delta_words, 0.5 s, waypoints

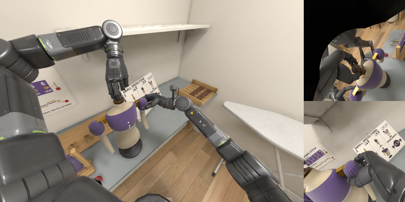R -50 370 424, -92 34 -19, -19 2 98, 49, tips 15 14 124, 21 79 126, 4 78 125, -12 73 122, -28 74 109. L -143 245 344, 0 100 0, -19 0 98, 24, tips 16 -26 124, 24 -66 126, 7 -65 125, -10 -43 55, -22 -42 51. Base. Camera 690, 0 63 77, 100 0 0

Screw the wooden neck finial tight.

R right 1 close 15t501517498i500490499m500496499r500498500l500500500 L right 1 away 1 ccw 20 open 5t500503500i500497500m500497500r500500500l501501501
